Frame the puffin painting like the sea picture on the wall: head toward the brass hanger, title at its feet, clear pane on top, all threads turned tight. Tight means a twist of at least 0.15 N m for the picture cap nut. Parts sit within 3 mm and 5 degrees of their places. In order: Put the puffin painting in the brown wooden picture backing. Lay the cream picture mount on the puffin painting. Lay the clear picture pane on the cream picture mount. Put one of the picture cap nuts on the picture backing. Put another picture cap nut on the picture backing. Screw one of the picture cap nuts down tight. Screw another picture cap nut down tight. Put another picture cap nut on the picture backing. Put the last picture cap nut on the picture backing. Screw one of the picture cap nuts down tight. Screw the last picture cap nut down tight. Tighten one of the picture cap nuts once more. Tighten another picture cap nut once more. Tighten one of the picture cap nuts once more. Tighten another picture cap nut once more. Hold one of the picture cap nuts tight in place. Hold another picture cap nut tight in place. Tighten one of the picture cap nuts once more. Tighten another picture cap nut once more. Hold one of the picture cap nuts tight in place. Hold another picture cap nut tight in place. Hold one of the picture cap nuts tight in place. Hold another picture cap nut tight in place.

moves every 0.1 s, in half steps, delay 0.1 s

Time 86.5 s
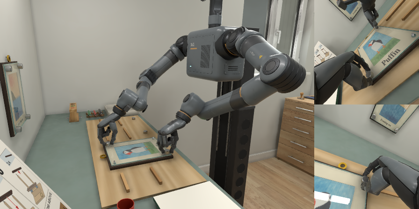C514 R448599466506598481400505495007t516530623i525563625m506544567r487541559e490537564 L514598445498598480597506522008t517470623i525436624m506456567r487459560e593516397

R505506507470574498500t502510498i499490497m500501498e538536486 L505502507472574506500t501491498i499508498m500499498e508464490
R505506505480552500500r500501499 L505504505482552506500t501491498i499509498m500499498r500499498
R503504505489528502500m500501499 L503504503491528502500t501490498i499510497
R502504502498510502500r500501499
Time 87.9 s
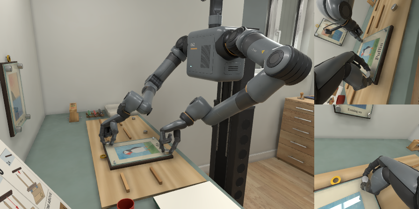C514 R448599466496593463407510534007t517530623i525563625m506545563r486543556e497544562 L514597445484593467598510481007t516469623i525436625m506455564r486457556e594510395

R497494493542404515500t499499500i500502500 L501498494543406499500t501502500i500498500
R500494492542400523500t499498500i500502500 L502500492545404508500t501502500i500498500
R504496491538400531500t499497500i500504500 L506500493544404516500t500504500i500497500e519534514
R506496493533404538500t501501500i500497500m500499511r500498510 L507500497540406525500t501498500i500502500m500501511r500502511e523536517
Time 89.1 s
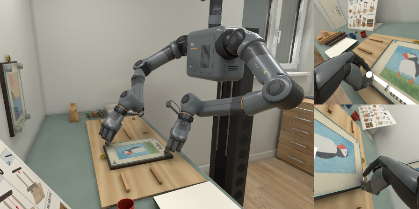C514 R448598465464593502470491405007t517530623i525562625m506544570r487541562e481524569 L516598445466593514516491598008t516470623i525436625m506456573r487459565e601530405

R493502505480594459500e522538474 L492500500468594468500m500500497r500500497
R494504507472598461500m500500497r500501497 L493502503461596473500t501492498i499508498m500500497r500500497
R496506509466598468500 L494502507455596480500t501491498i499509497m500500497r500500497e473464482
R499506512461596473500 L498500508454596488500t501490498i499510497m500500497e479464485
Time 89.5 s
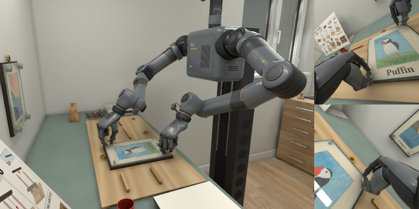C514 R447598465498600501412499452006t515530623i525562625m506544566r487541559e486532564 L515598444497600502577500564007t516470623i525436624m506456569r487459561e595519398

R502506511459594483500t504511497m500501499r500501499 L500502508456596496500m500500497r500499497
R506506510461590491500e547548490 L503502507460590504500m500500497
R507506508470574498500e538536486 L507502506470574506500m500499498
R505506503482550500500t502508498i499492497 L505504503483550504500t501492498i499508498
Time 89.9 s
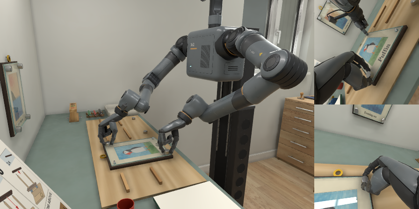C514 R448599466501595469402508520007t516530623i525563625m506544564r487542557e496543563 L514597445490595470599509496007t516469623i525436624m506456565r487459557e593512395

R502504500498508502500t501503499i500497499 L502502502498508500500t501498499i500503499m500500501
R498500500512468501500t500499500i500501500 L500500500513468495500t500501500i500500499r500500501
R495498497528436502500i500501500 L498500498528436494500t500502500i500499500
R495496493537414508500t499498500i500501500e450450512 L497498495536414494500t500503500i500499500e488532510
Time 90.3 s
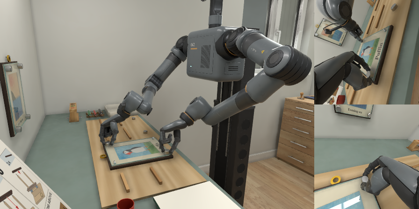C514 R448599466496593463406510534008t517530623i525563625m506545564r486542557e498544562 L514597445484593467598510481008t516469623i525435625m506455564r487458557e594510395

R498494489542404515500t499498500i500502500 L499498494543406499500t500503500i500498500
R500494490542402523500t499495500i500505500m500499502r500499502 L504500493546404506500t500504500i500498500
R504496491538400531500t500496500i500504500m500499506r500499505e461450508 L508500493546402516500t500502500i500499500e519532514
R506496493531402535500t501503500i500496500m500499511r500498510e466452515 L509500498542404525500t501497500i500502500m500501510r500501509e523536517
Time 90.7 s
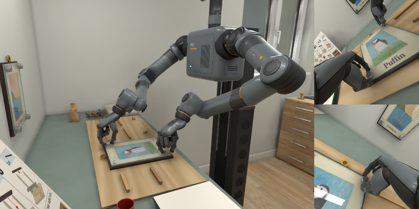C514 R447598465501600497407500464013t516526623i525567625m506544564r487542557e488534564 L515598444501600497585501553012t516473623i525433625m506455565r487458558e595517397

R507498497522404540500t501506500m500500509e472458525 L508502500534406530500t501495500i500504500e527548526
R506500499514410540500i500494500 L508502502526410532500r500501507e525558534
R506502501506426530500t501501500i500498499r500500501 L505502503514426528500t501499500i500504500e517558536
R504502501502450519500t501505499i500495498m500500499r500500499 L503502505508450518500i500501500
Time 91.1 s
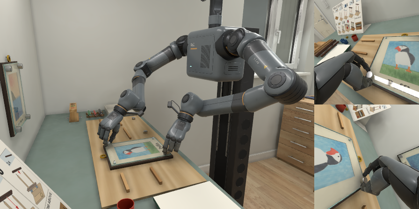C514 R448598465474596508448493415009t517527624i525564625m506543574r487540566e482525568 L516598445478596516537493593009t516471623i525435625m506457574r487460566e600527403

R500500500500492502500t501509498i499491497m500500497r500500497 L498500500502492502500t501495499i500505499m500500499r500500499
R497500497497532487500 L497500497494532489500t501490498i499509497m500500497r500500497
R495500497493564474500t500504499i500495499m500500497r500500497 L495500497485564476500t501494499i500505499e483452468
R494500501490584463500i500497499m500500497r500500497e517530469 L493500496476586470500t501496499i500503499m500500497r500500497
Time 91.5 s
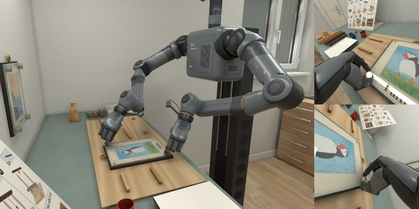C514 R448598465466594504465491407007t517528624i525561624m506544572r487540564e481524569 L516598445469594515520491598008t517471623i525437625m506456574r487460566e601530405

R493502503480594459500t502506499i500496499m500500497r500500497 L490502500468594468500t500496499m500500497r500500497
R494506507472596461500t503507498i500494498m500500497r500500497e529542482 L491502502461596471500t500494498i500505498m500500497r500500497
R498506510464596468500t503508498i500493498m500500497r500500497e533546491 L494500507457596480500t500493498i499506498m500500497r500500497
R500506510461598473500t503509498i499492497m500500497e540552496 L496500507455596488500t501492498i500507498m500500497r500500497
